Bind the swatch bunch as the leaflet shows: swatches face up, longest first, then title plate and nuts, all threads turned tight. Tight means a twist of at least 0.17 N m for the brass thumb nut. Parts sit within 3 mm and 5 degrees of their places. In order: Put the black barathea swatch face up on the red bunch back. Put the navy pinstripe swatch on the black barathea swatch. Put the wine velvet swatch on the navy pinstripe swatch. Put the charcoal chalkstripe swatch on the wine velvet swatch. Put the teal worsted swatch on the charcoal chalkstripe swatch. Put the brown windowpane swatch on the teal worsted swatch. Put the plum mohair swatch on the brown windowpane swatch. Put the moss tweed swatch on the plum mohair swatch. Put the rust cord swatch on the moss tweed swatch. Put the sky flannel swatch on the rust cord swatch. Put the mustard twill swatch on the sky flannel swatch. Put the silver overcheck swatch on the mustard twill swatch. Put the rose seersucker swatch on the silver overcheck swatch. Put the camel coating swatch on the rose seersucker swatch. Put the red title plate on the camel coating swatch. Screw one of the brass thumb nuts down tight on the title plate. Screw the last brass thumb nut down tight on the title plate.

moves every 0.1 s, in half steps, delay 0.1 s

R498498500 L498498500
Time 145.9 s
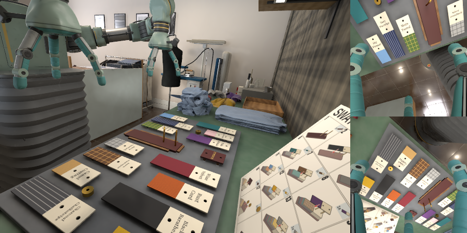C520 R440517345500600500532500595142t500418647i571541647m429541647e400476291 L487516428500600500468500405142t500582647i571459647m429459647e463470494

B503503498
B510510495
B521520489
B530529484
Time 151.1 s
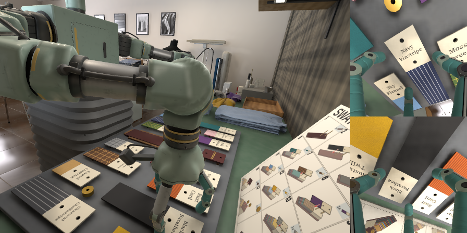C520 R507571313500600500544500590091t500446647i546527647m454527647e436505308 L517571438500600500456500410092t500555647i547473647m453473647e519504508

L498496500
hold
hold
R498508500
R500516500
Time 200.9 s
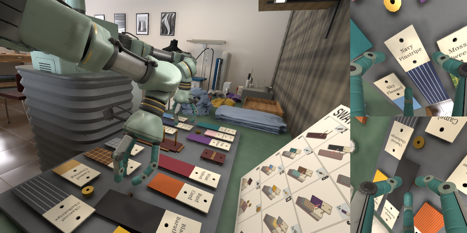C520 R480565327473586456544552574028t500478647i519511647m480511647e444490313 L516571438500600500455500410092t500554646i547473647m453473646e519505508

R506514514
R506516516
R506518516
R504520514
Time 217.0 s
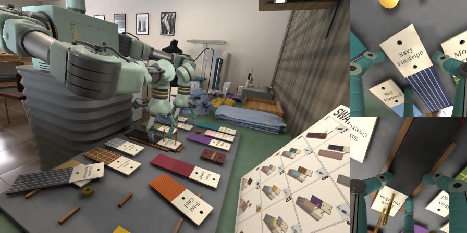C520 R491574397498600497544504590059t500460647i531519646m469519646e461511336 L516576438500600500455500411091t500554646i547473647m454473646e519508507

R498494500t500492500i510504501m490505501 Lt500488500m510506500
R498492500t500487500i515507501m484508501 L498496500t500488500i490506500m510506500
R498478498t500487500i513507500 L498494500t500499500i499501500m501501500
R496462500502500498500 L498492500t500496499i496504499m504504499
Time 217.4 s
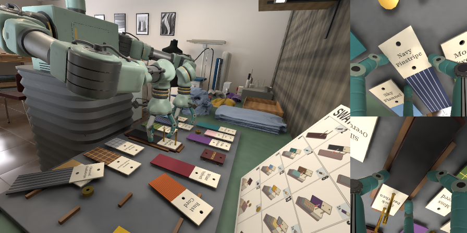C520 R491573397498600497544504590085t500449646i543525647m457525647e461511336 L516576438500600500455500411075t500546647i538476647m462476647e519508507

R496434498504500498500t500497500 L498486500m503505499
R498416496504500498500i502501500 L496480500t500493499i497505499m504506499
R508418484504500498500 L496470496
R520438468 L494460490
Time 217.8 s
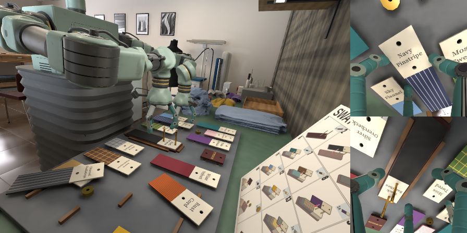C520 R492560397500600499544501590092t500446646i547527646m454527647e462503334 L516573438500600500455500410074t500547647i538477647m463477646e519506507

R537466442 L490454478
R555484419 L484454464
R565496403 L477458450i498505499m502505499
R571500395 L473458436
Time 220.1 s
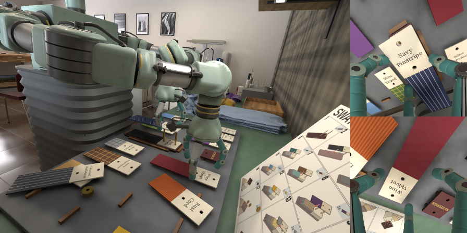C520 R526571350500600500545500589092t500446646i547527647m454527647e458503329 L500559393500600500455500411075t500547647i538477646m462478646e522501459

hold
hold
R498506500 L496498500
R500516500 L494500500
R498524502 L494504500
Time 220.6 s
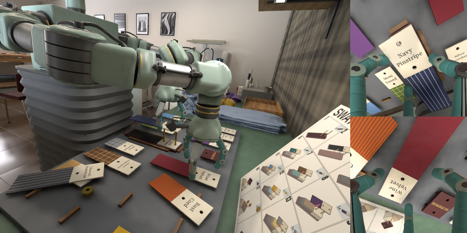C520 R526572350500600500545500589092t500446646i547527647m454527647e458504329 L499559393500600500455500410075t500547647i538477646m462478646e522501459

R498522502 L496508500
L498512500
L498514500
R498498500 L498510502
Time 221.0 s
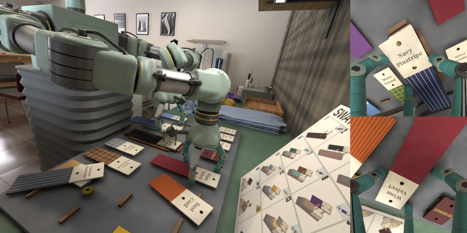C520 R526576350500600500545500590092t500446646i547527647m454527647e458506330 L499561393500600500455500410075t500547647i538477646m462478646e522503459

L498506502
L498502502
L496502500
hold
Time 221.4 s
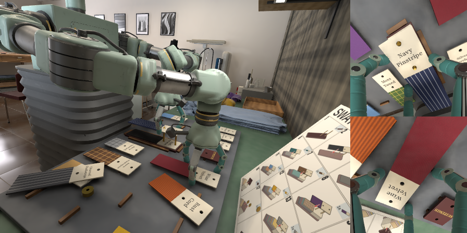C520 R526576350500600500545500590092t500446646i547527647m454527647e458506330 L499562393500600500455500411075t500547647i538477646m462478646e521504459

L498500500
hold
L498502504
L498506504
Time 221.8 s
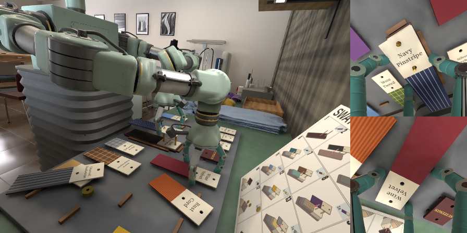C520 R526576350500600500545500589092t500446646i547527647m454527647e458506330 L499563393500600500455500411075t500547647i538477646m462478646e521504459

L498512502
L498522500
L498534500
L498540500
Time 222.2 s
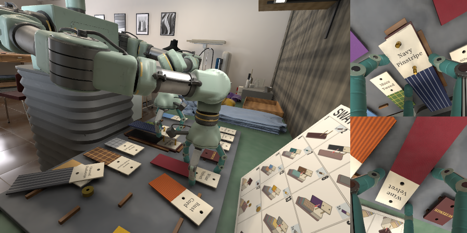C520 R526576350500600500545500589092t500446646i547527647m454527647e458506330 L499567393500600500455500411075t500547647i538477646m462478646e521506459

L498540500
L498530500
L498522502
L498510502
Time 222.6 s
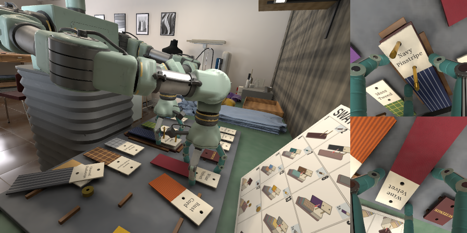C520 R526576350500600500545500589092t500446646i547527647m454527647e458506330 L499574393500600500455500411075t500547647i538477646m462478646e520511459

hold
hold
Rt500509500i493496500m507496500 Lt500497500i500502500m501502500
R498500502t500512500i489494500m510494500 Lt500499500i499500500m500500501
R498498502t500512500m510494500 L498496500t500501500i501499500m499499500
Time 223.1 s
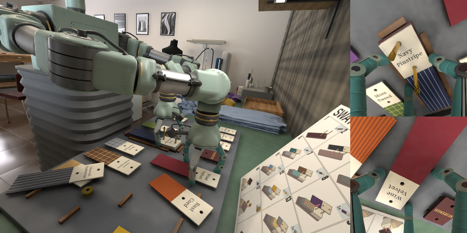C520 R526576350500600500545500589085t500450646i544525647m456526647e458506330 L499574393500600500455500411075t500548647i538477646m462478646e520511460

Rt500499500m510494500 L498492500t500503500i503498500m497498500
R496494502t500503500i499498500m502497500 L498478502t500504500i504498500m496498500
R496492502t500506499i497496499m502496499 L498460502t500507500i508496500m492496500
R496486500i498496499m499498499 L498434502t500504500i507497500
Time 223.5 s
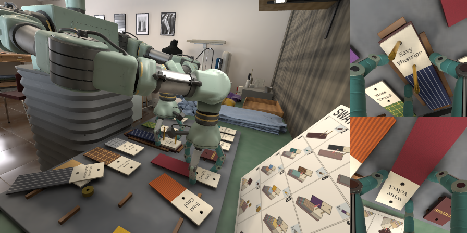C520 R526576350500600500545500589075t500452647i538523647m463522647e458506330 L499572393500600500455500411082t500552647i541475646m459476647e521509460

R498480500t500508499i497495499m501497499 L500416502m495498500
R496474502t500507499m502496499 L510416508e508452504
R494468506 L526432518i501500500
R492460510 L550460533
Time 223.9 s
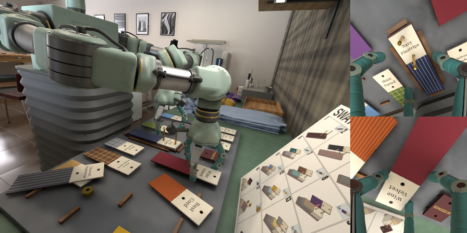C520 R526573350500600500545500590074t500453647i537523646m463522646e458504329 L500559394500600500455500411092t500555647i546473646m453473647e522500461

R492454514i498494500m501496500 L575482545
R484450526 L593500557
R474450540 L603508563
R469450552 L605516563
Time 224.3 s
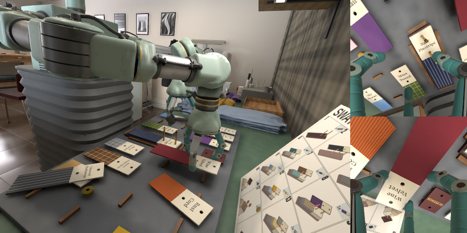C520 R524565353500600500545500589074t500452647i538522647m463522646e458499327 L514556402499600500455500411092t500555647i547473646m453473647e524497473

R465454556 L605522563
R463462560i499495499m500495499 L603526563
R459470565 L605526563
R451480581 L605526563
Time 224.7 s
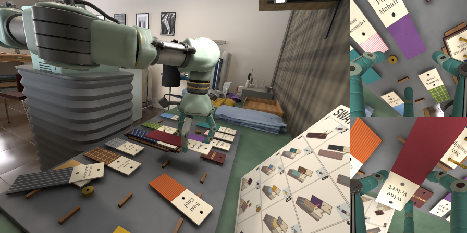C520 R518557363501600500545500589074t500452646i538522647m463522646e457495327 L533560413499600500455500411092t500555647i547473646m453473647e524497484

R441490595 L603528563
R437496605 L603528563
R437500603 L601526561e498518508
R443500591 L593522557
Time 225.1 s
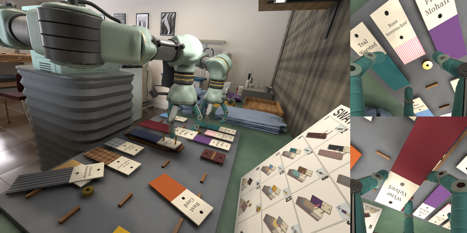C520 R508556380500600500545500589074t500452646i538522646m463522646e460497330 L552566425499600500455499411092t500555647i547473646m453473647e524499489

R453502571 L581520549
R469508546 L560514535
R482516524 L538508522
R490514510 L518502510
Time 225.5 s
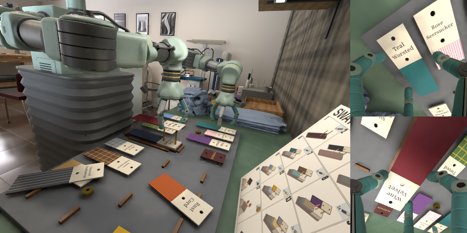C520 R500557392500600499545500589074t500452646i538522646m463522646e462500334 L567570434499600500455499411092t500555647i547473646m453473647e524500489

hold
hold
hold
hold
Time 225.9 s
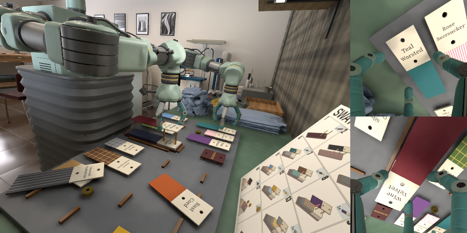C520 R500559393500600500545500589074t500452646i538522646m463522646e462500334 L568570434500600500455500411092t500555647i547473646m453473647e524501489

hold
R498498496 L496496498
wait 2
L496496498
hold
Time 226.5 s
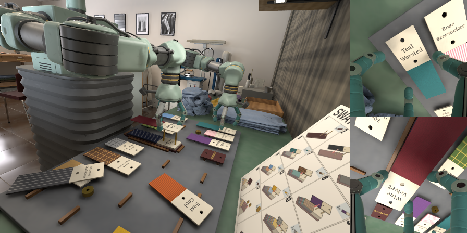C520 R500559393500600500545500589074t500452646i538522646m463522646e462500334 L568570434500600500455500411092t500555647i547473646m453473647e524501488

hold
R496498498500498500500
R496500498
R496502498
R496506498
R496512500
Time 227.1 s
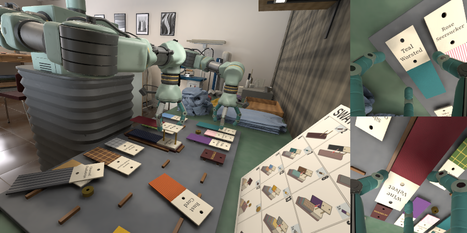C520 R500559393500600500544500590074t500452646i538522646m463522646e462501334 L568570434500600500455500411092t500555647i547473646m453473647e524501488

R496514500
R498512500
R498506500m500497500
R498502500
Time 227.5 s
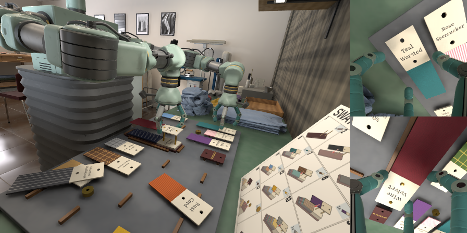C520 R500562393500600500544500590074t500452646i538522646m463522646e462503334 L568570434500600500455500411092t500555647i547473646m453473647e524501488

R496500498
hold
R498502498
R498500500
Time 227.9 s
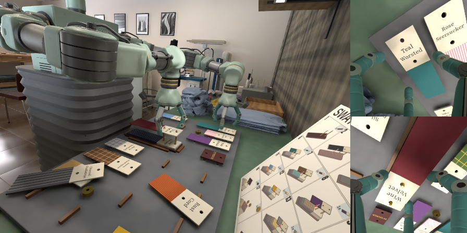C520 R499563393500600500544500590074t500452646i538522646m462522646e461503334 L568570434500600500455500411092t500555647i547473646m453473647e524501488

R496502502
R496504500
R498512500
R498522498
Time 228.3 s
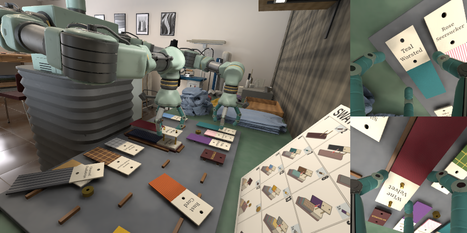C520 R499564393500600500544500590074t500452646i538522646m462522646e461504334 L568570434500600500455500411092t500555647i547473646m453473647e524501488

R498534498
R496540500
R496540500
R498530500
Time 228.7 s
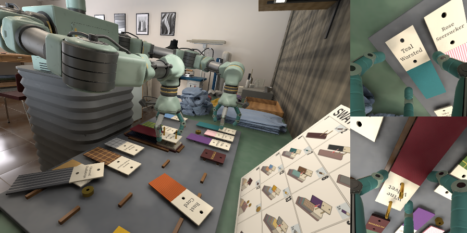C520 R499571393500600500544500590074t500452646i538522646m462522646e461509334 L568570434500600500455500411092t500555647i547473646m453473647e524501488

R498520498
R498510498
hold
hold
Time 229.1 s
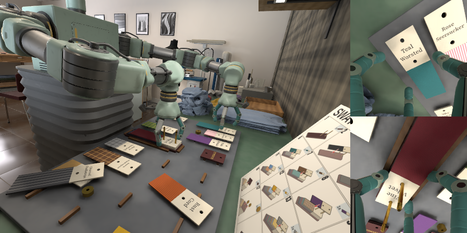C520 R500574393500600500544500590074t500452646i538522646m462522646e460510334 L568570434500600500455500411092t500555647i547473646m453473647e524501488

hold
R496498500t500504500i499498500m500498500
Rt500499500i500500501m501500500
R496496500t500498500i501501500m499501500
R498492500t500497500i503501500m497501500
R498478498t500497500i504502500m495502500
R498458498t500494500i508504500m492504500
R498432498t500496500m493504500
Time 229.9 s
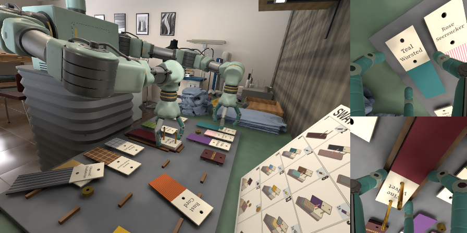C520 R500572393500600500544500590081t500448647i540524646m460524646e461508334 L568570434500600500455500411092t500555647i547473646m453473647e524501488

R496414498t500498500
R488418490500496500500
R476436480500490500500
R458464463500484500500i501500500
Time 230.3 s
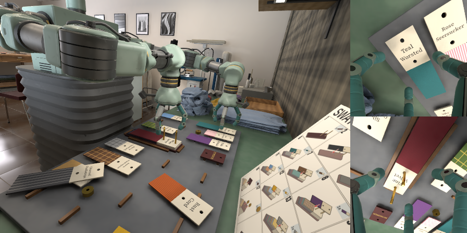C520 R499558392500600500543500590092t500445647i546527646m454527646e461499332 L568570434500600500455500411092t500555647i547473646m453473647e524501488

R443484447500478500500
R431500437502472500500
R427506435502470500500
R425512433502470500500
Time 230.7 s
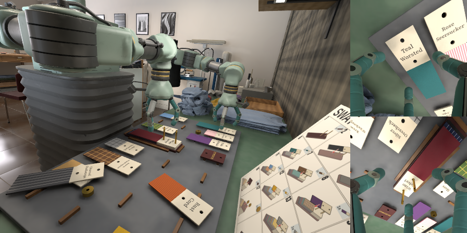C520 R489556382501600500529499596092t500445647i546527646m454527646e451498320 L568570434500600500455500411092t500555647i547473646m453473647e524501488

R427514435502472500500
R427518435502472500500
R427520435502470500500
R425522433502470498500
